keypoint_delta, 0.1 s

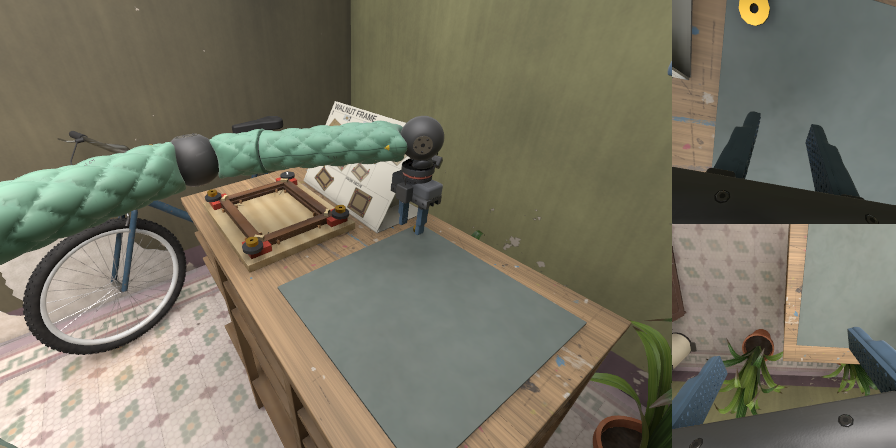R 319 37 246, 0 100 0, -77 0 64, 110. L 168 426 650, 0 100 0, 56 0 -83, 43. Base. Camera 519, -1 54 84, 100 3 0

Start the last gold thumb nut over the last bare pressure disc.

R501500500 L513500510516501516484500485 B500500500
